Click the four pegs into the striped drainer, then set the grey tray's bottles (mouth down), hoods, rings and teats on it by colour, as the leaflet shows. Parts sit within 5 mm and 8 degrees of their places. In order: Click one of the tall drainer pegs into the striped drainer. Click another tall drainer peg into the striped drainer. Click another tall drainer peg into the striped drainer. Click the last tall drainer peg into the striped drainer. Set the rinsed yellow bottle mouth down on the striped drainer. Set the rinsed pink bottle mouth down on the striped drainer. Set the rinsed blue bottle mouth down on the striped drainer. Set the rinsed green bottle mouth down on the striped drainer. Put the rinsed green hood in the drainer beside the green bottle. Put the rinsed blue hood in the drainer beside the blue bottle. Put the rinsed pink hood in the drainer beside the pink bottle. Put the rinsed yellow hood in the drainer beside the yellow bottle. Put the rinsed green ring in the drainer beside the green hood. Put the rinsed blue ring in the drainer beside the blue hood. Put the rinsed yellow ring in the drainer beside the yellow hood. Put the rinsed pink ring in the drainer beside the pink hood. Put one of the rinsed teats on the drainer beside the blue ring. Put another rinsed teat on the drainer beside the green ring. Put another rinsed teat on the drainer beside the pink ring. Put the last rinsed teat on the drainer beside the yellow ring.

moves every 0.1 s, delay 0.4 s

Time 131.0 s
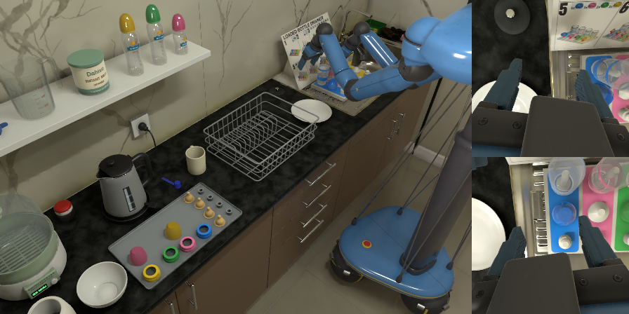C541 R628747707469592524559500580072e702733651 L590745704478592532583500555072e631729620

B499524514
B499529517
B499533520
B499537523
B499542526
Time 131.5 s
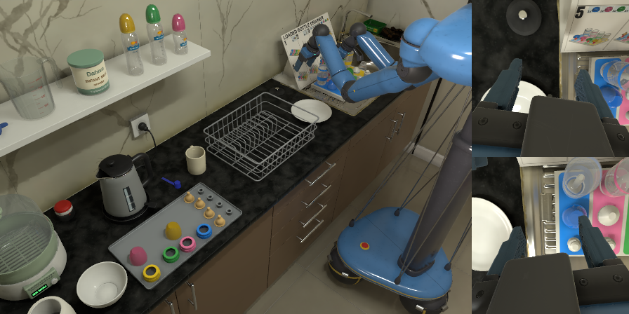C541 R621747703468592523558500582072e696733648 L583745699477592532582500557072e625729616

B498546528
B498550530
B498554532
B497556534
R500500499 B497559535
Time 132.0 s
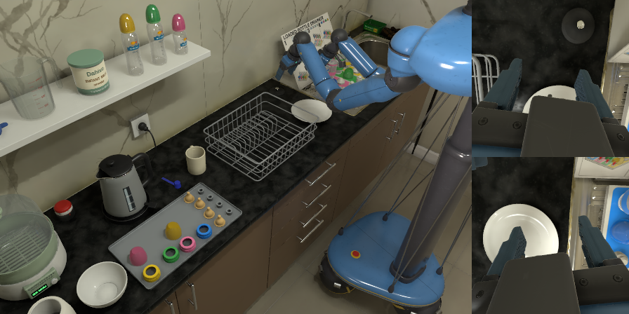C541 R595747684466592520551500586072e673733636 L557745678475592530577500564072e606729598

L501499499 B497561537
B497563538
B497564539
B497565539
B496566540
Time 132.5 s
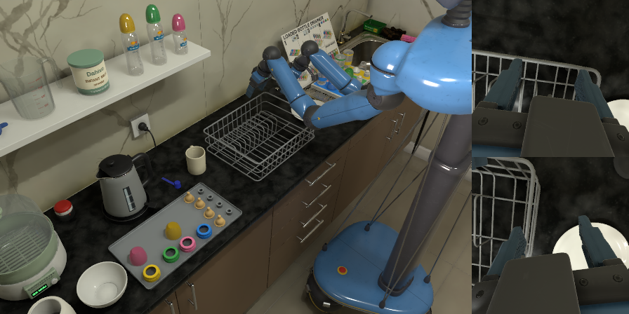C541 R556748651464592516540500592072e640733613 L519745640472592526568500573072e578729568

B496566540
B497565540
B497564539
B497563538
B497562537
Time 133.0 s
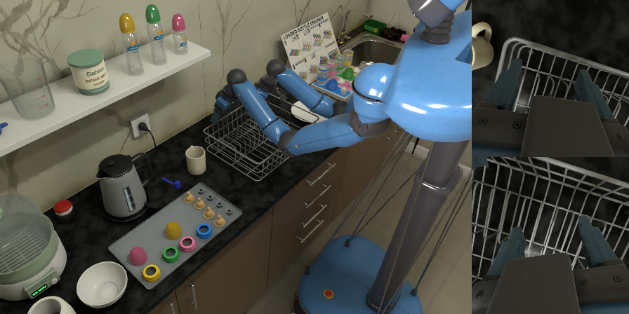C541 R516748607462592510526500597072e606733582 L482745591468592522557500582072e551729528

B497560536
B497557535
B498554533
B498551531
B498547528
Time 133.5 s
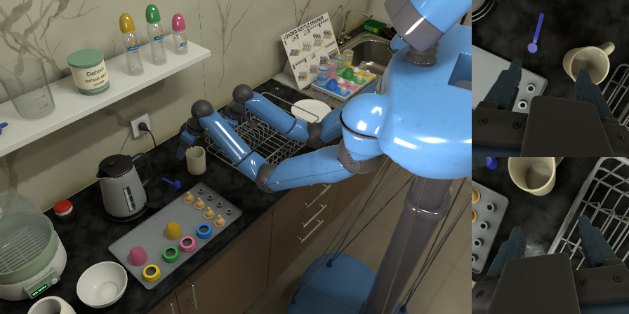C541 R484748557461592505511500599072e576733546 L452745536465592517544500590072e530729484

B498543526
B499539524
B499534521
B499529518
B499525515
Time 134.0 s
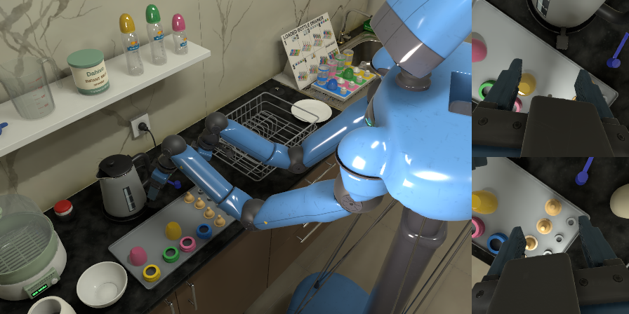C541 R463748512461592500499499600072e556733512 L434745487463592513533500595072e517729446

B500520512
B500515508
B500509505
hold
hold
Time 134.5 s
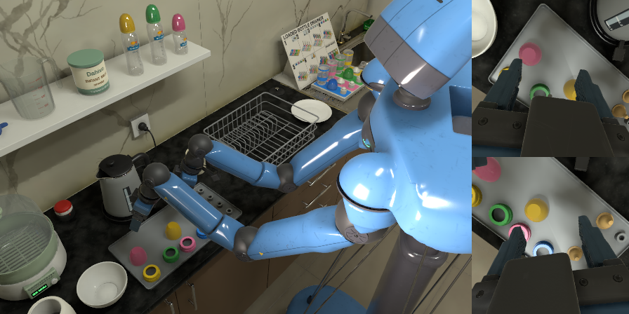C541 R453748484461592497491499600072e545733491 L426745456463592510525500597072e512729421

hold
hold
hold
hold
R501506499 L501506498
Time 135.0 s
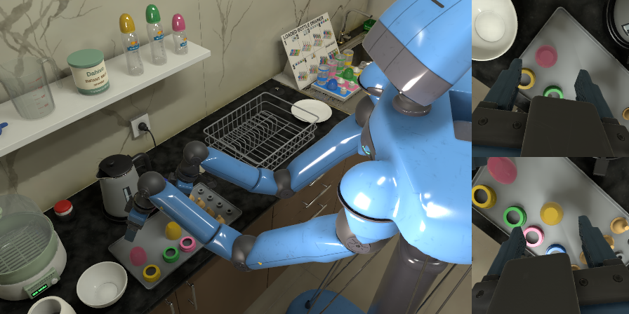C541 R451747477461592496489500599072e543733486 L424745449462592509524500597072e511729415

R502515499 L503514498
R504525499 L504524497
R504531498 L504532496
R502534497500499500500 L502535496
R499534497 L499534497500499500500
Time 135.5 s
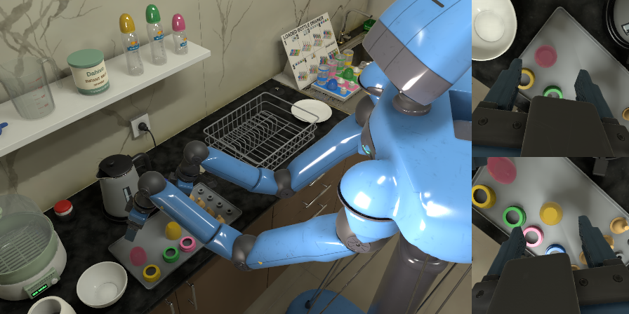C541 R451748477461592496489500599072e543733486 L424746449462592509524500597072e511729415

R497527498 L497527499
R496518499 L497518500
R498508500 L498508501
hold
hold
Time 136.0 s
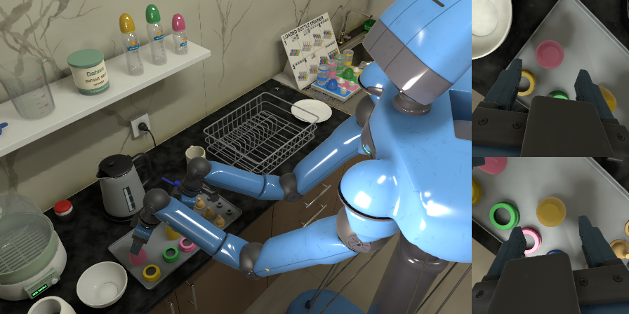C541 R452765476461592496489500599072e549738486 L425763447463592509523500597072e517735412

R500499499
R499501499 L500501500
R497506500 L497507501
R495513501 L495513502
R492520500 L492519503
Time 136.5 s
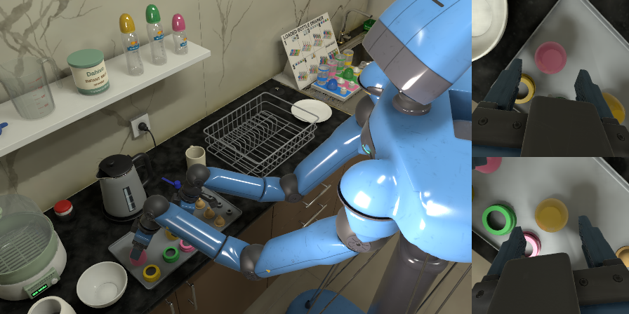C541 R451770476461592496489500599072e550739486 L424768448462592509523500597072e517735412

R490524499 L491523503
R491521499 L492520502
R494516499 L494515501
R496509499 L496510501
R498505500 L498506500
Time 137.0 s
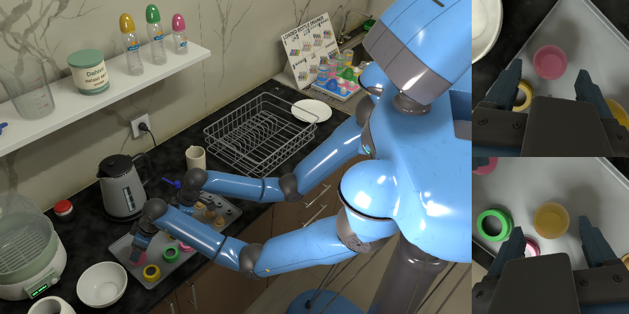C541 R449774476461592496489500599072e549738486 L423772448462592509523500597072e516735412

R499502500 L499502500
hold
hold
R501500500500500500472 L500499500500500500472
hold
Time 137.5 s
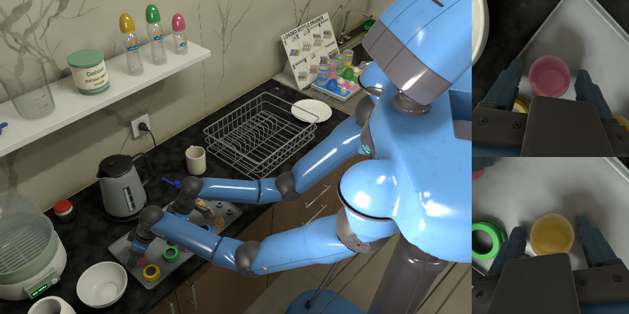C541 R445783475461592496489500599072e547737485 L419781449462592509523500597072e514733413

hold
hold
hold
hold
hold
hold
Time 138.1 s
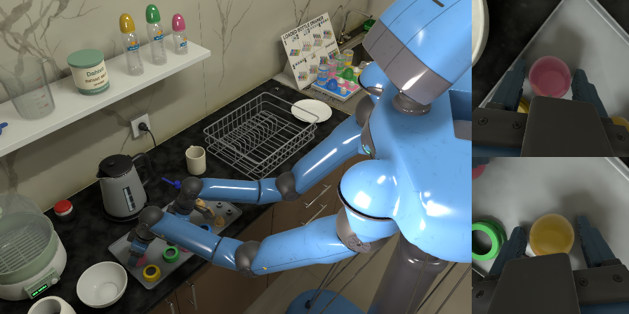C541 R445784475461592496489500599062e547737486 L419781449462592509523500597057e514733413

R500491500 L501492500
R500482502 L501483502
R500473511500501500500 L505474508500498500500
R501468522500502500500 L511469514500496500500
R501468532500502500500 L516468522500496500500
R501471539500503500500 L520470529500496500500
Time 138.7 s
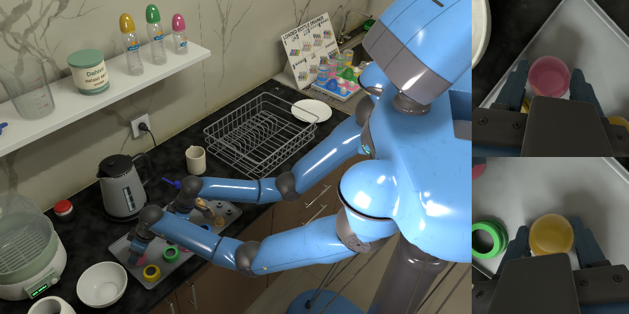C541 R445781475461592496489500599056e547737486 L419779449462592509523500597056e514733413

R501472542500503500500 L521471531500495500500
R501471541500503499500 L521472531500495499500
R501471540500503499500 L521472530500495499500
R501472541500503500500 L521471530500496500500
R501472541500503500500 L522471530500496500500
